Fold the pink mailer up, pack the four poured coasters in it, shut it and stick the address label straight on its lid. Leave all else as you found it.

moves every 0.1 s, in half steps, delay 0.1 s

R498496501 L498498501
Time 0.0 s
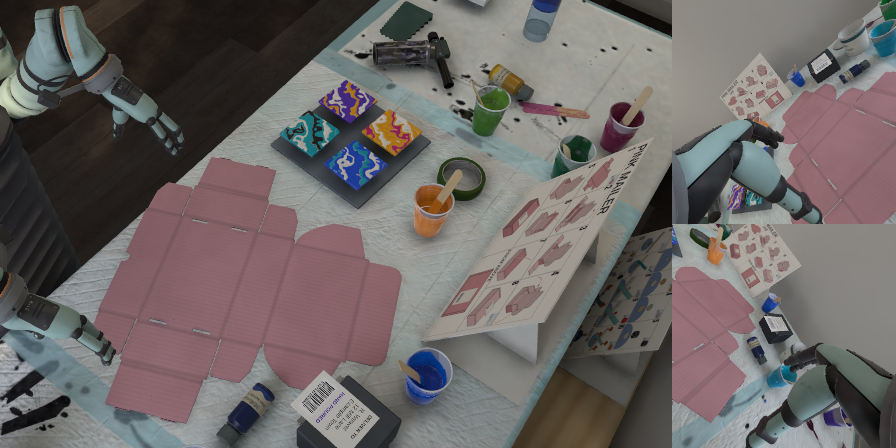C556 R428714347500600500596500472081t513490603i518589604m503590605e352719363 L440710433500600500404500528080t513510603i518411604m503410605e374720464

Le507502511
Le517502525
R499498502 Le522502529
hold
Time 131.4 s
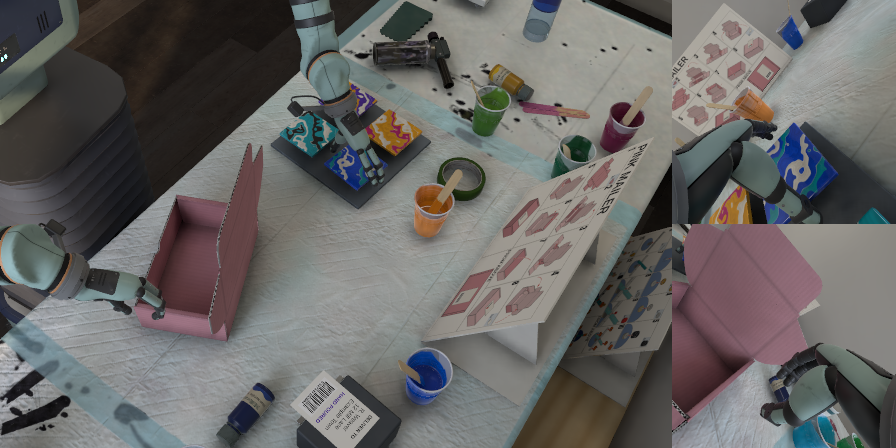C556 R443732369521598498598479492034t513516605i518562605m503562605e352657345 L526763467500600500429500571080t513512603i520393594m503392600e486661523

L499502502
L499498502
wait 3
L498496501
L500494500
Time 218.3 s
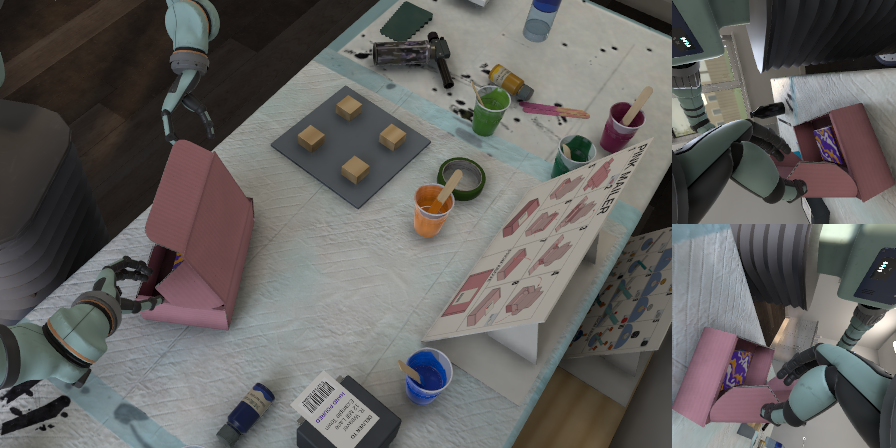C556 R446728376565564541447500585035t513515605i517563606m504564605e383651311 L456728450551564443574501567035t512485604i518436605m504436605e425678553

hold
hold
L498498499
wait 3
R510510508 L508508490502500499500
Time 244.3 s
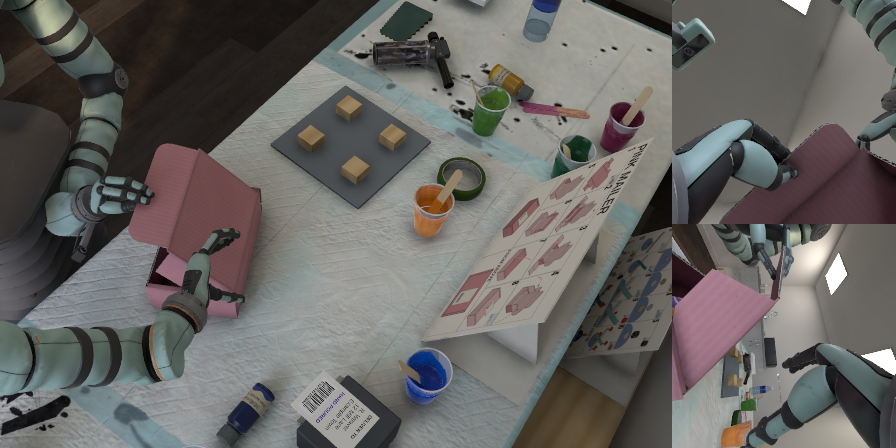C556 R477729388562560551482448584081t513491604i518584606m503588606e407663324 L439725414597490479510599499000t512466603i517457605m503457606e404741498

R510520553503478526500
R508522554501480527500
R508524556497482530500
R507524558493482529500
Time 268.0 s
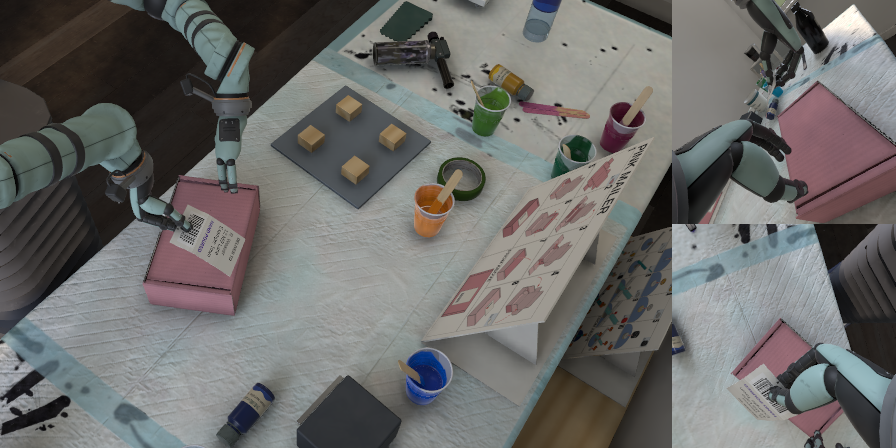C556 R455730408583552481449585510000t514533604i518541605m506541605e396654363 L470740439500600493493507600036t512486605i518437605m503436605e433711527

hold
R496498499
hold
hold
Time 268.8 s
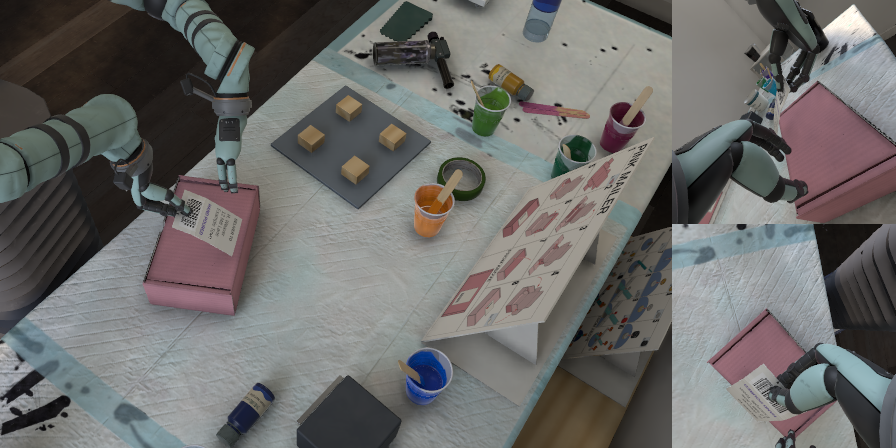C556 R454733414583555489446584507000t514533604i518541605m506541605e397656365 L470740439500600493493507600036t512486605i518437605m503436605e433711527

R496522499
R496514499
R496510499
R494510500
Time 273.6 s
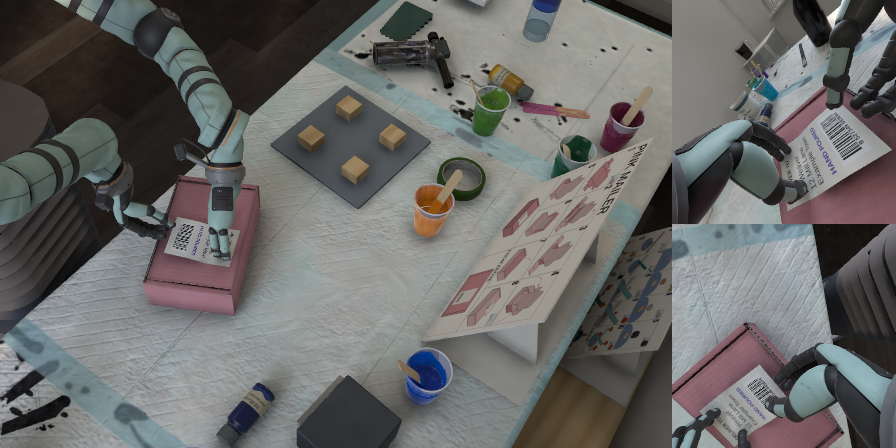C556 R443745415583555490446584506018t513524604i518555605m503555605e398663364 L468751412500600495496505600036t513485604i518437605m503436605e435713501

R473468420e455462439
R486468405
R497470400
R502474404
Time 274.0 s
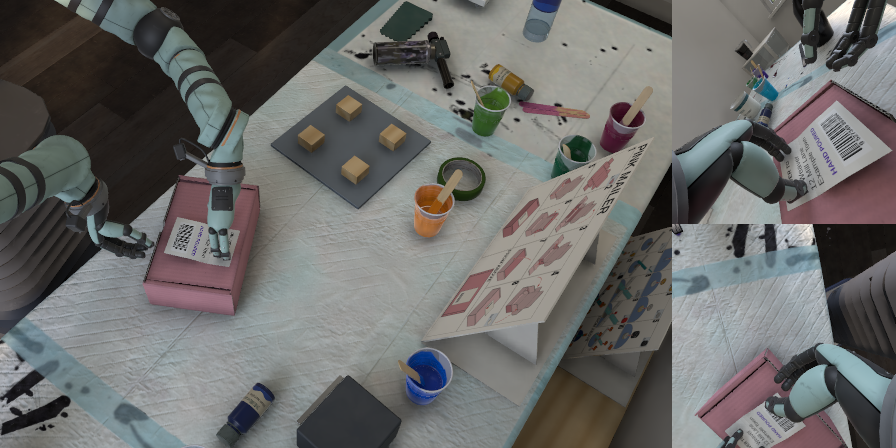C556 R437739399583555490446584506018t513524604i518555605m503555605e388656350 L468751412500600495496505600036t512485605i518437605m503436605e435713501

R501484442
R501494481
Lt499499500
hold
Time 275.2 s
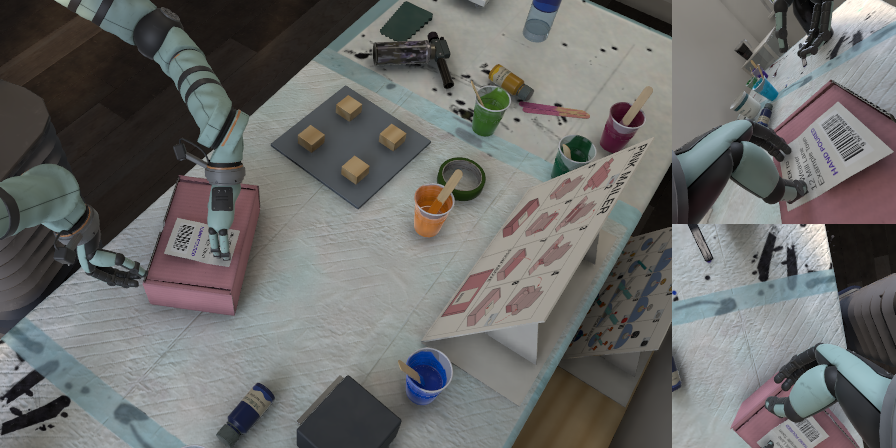C556 R438736386583555490446584506018t513524604i518555605m503555605e380653342 L468751412500600496496504600036t513485604i518437605m503436605e435713501

L486478504
L460478506t501500500
L437492512
L453506510
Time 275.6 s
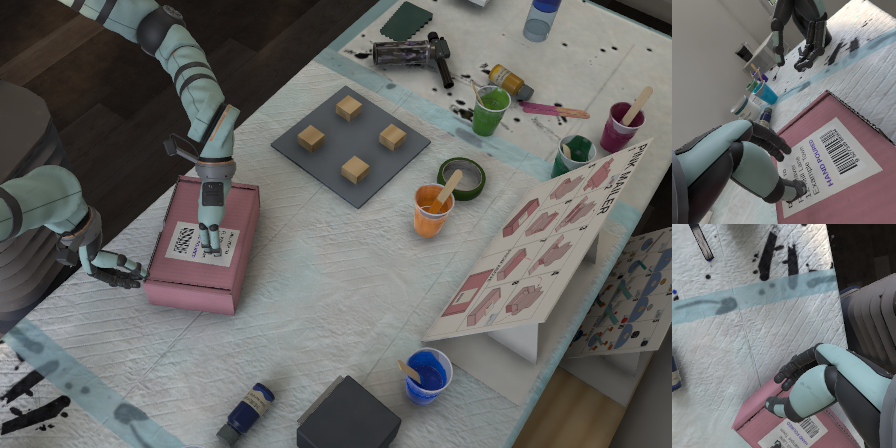C556 R439736385583555490445584506018t513524604i518555605m503555605e380653342 L462748413500600495496505600035t512485605i518437605m503436605e435714504

L483514505
R500500500 L496518499
L500516500
L499510502
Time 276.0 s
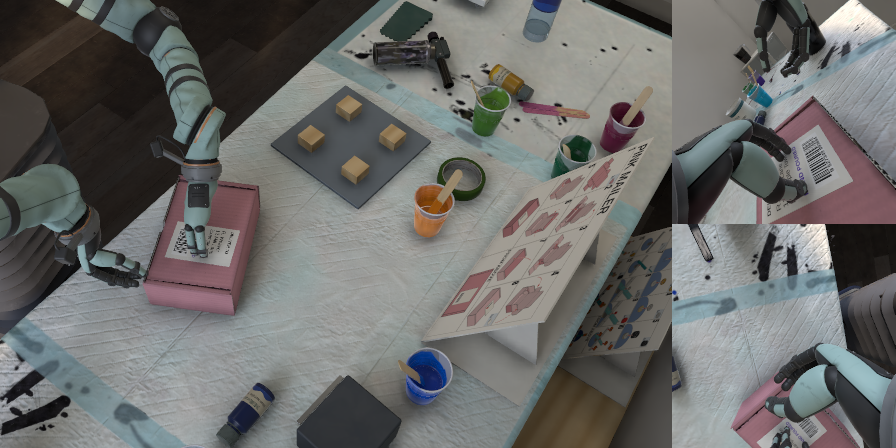C556 R438736386583555490446584506018t513524604i518555605m503555605e380653342 L458751413500600495496505600036t513485604i518437605m503436605e432717506

L497508503
L494490502
L486474502
L460478506e493510512
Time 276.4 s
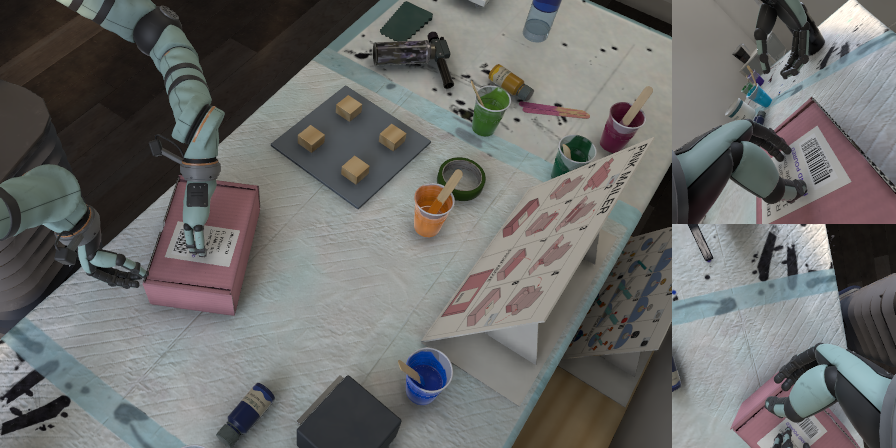C556 R439736386583555490445584506018t513524604i518555605m503555605e380653342 L457750414500600495496505600035t512485604i518437605m503436605e433716506

L437496512
L453508508
L482514503
L498518501
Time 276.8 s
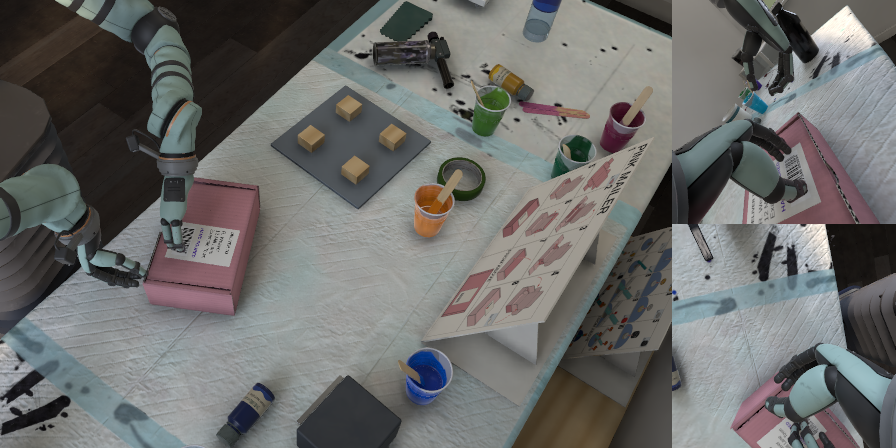C556 R438736386583555490446584506018t513524604i518555605m503555605e380653342 L448750415501600495496505600035t513485604i518437605m503436605e430719510

L500516500
L501510502
hold
hold
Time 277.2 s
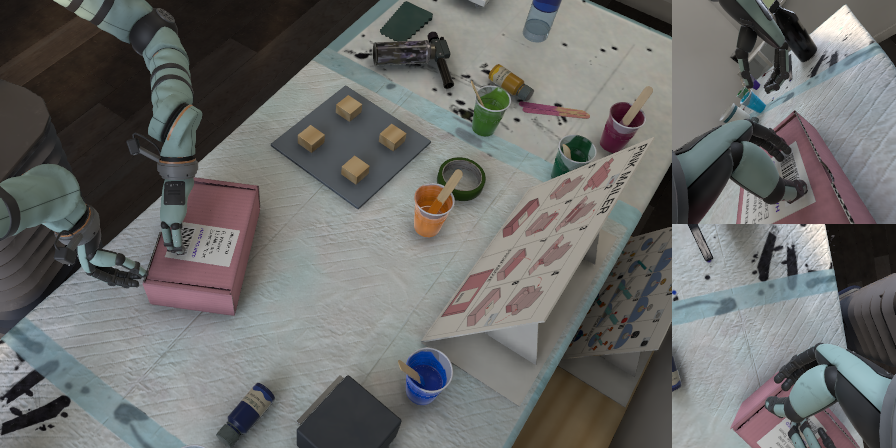C556 R438736386583555490446584506018t513524604i518555605m503555605e380653342 L448751415500600495496505600035t513485604i518437605m503436605e430720509

hold
R501478479t500493500i500506500m500506500 L500484500
R503458456t500489500i500511500m500511500 L499458504
R501452448e461464479 L502440522
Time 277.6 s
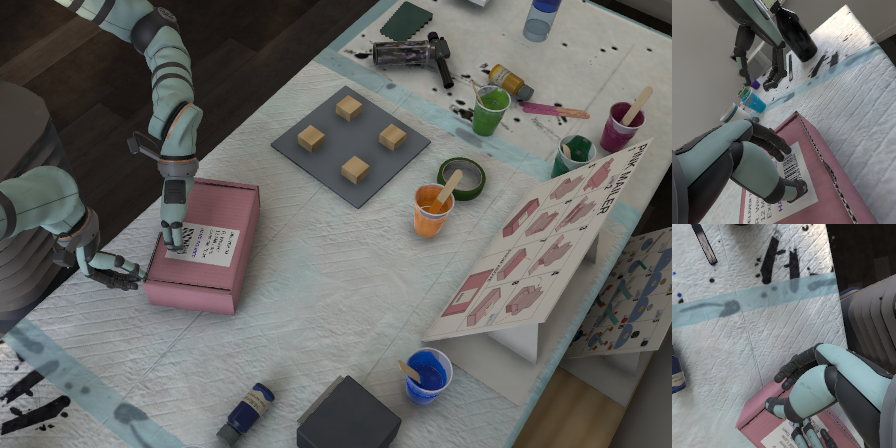C556 R439733382583555490445584506023t512522604i518557605m503557605e378652341 L449749415500600495496505600035t513485604i518437605m503436605e430719509

R498454453 L505438544
R499470473 L511448565
R500488492 L515458583
L519464590e496476573
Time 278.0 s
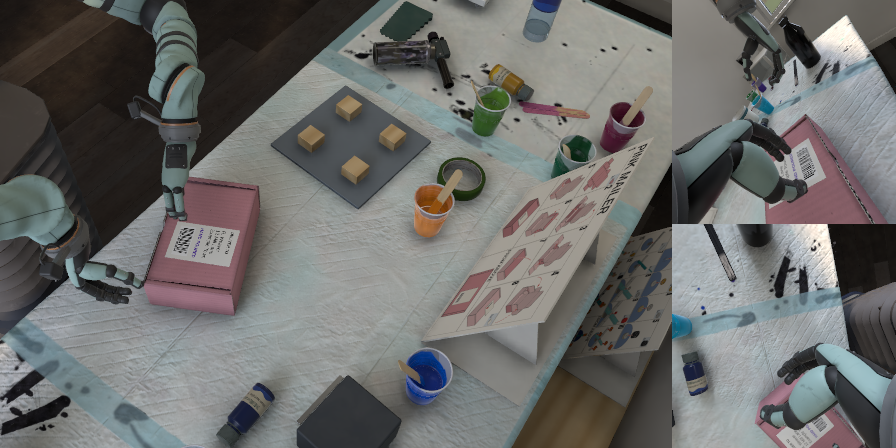C556 R439726374583555491446584506039t512514604i518566605m503566605e371646337 L450737426501600495496505600035t513485604i518437605m503436605e434714518

L519464590e492474574
L517464589e492470572
L517464589
L517464589
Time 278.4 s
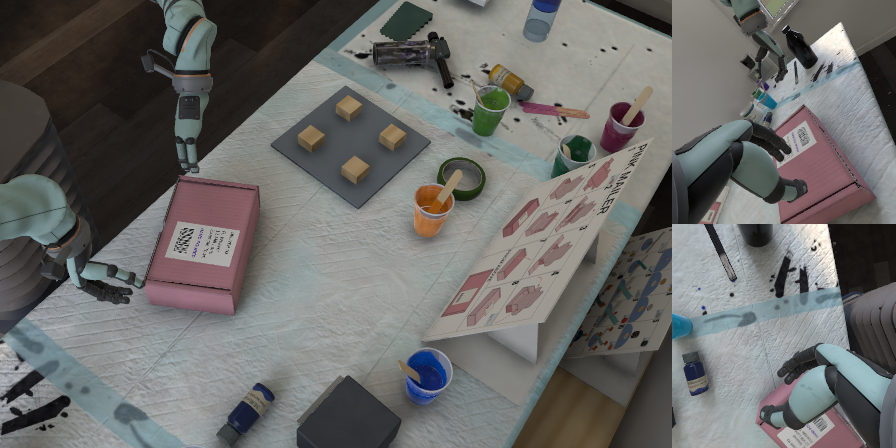C556 R439726374583555490445584506040t512513604i518566605m503566605e370646337 L454730445501600494496506600035t513485604i518437605m503436605e432708535

L515466583
L509478551
L503490518
hold
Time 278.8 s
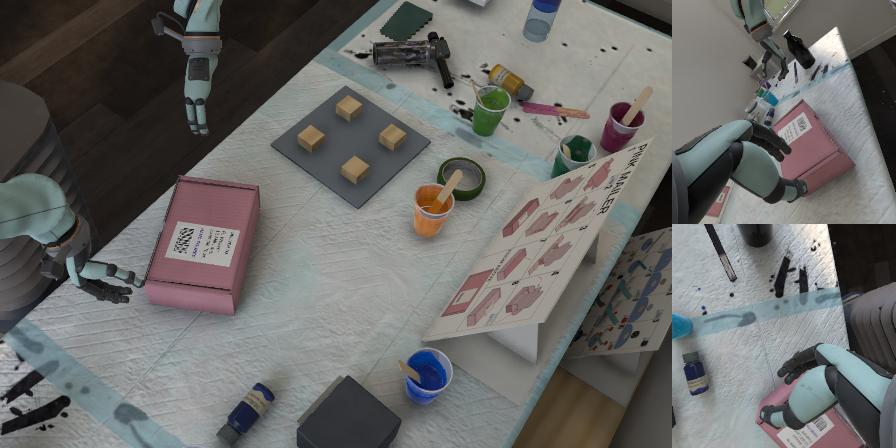C556 R439726374583555490446584506040t512513604i518566605m503566605e370646337 L457725459500600494496506600035t513485604i518437605m503436605e428701548

hold
hold
hold
R496496501
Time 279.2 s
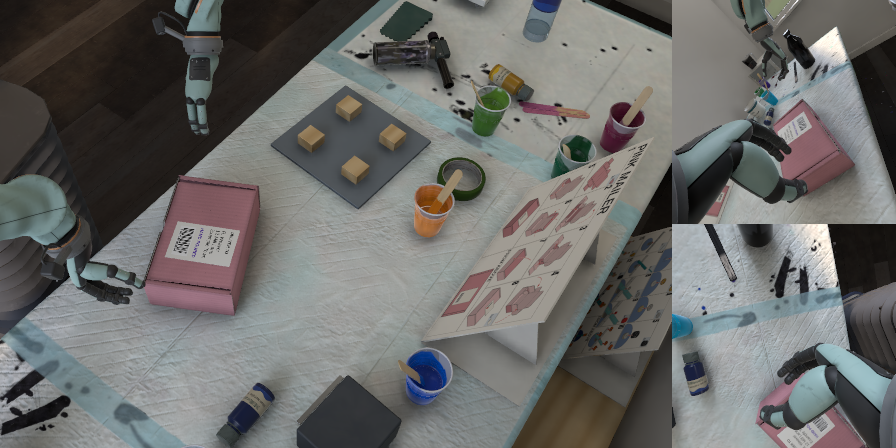C556 R439726374583555490445584506040t512513604i518566605m503566605e371646337 L457725459500600495496505600035t513485604i518437605m503436605e428701548

R494496502
hold
hold
hold
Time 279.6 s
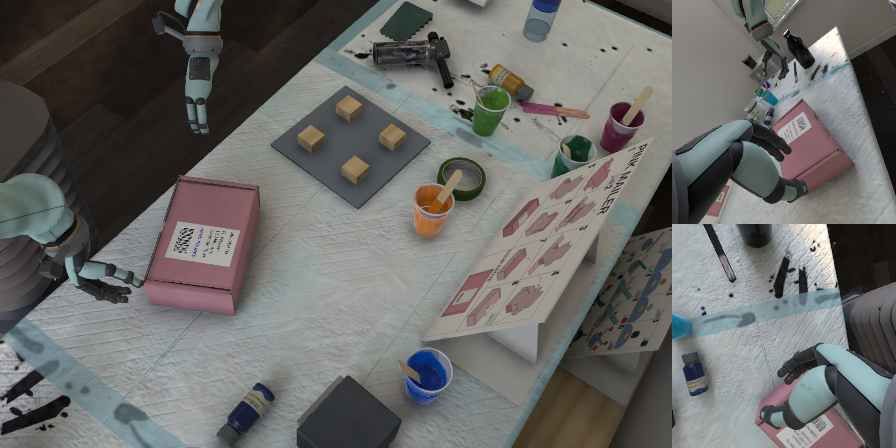C556 R439726374583555490445584506040t512513604i518566605m503566605e370645337 L457725459500600495496505600035t513485604i518437605m503436605e428700549

hold
hold
hold
hold
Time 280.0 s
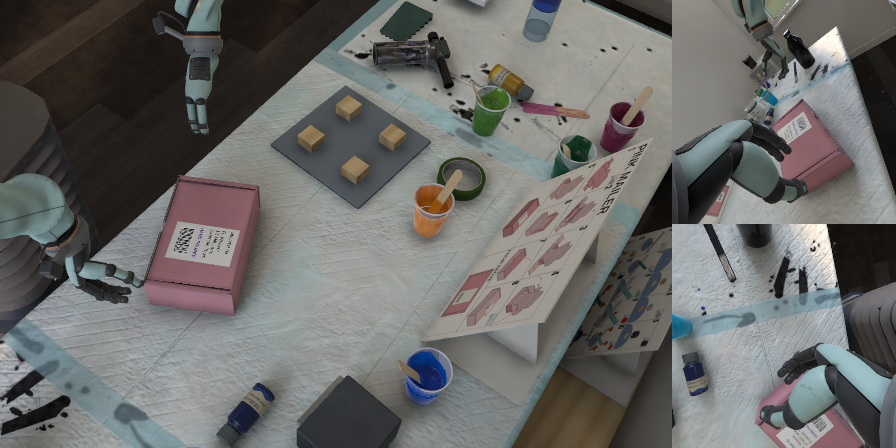C556 R439726374583555490445584506040t512513604i518566605m503566605e370645337 L457725459500600495496505600035t513485604i518437605m503436605e428701548

hold
hold
hold
hold
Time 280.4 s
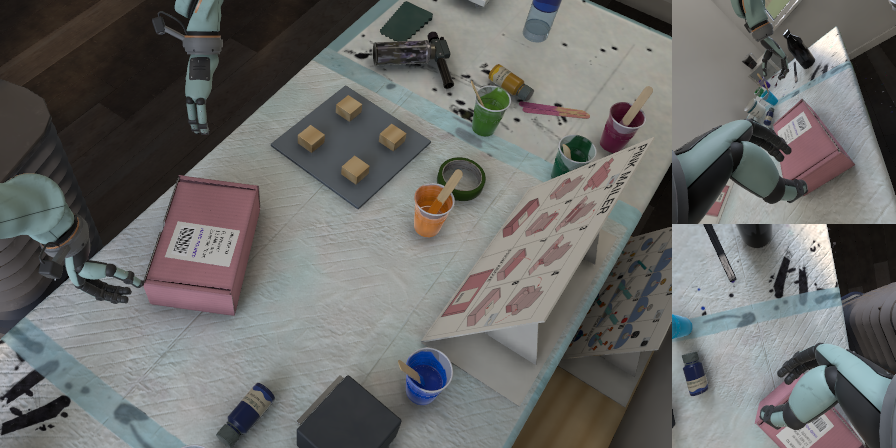C556 R439726374583555490445584506040t512513604i518566605m503566605e370645337 L457725459500600495496505600035t513485604i518437605m503436605e428701548

done
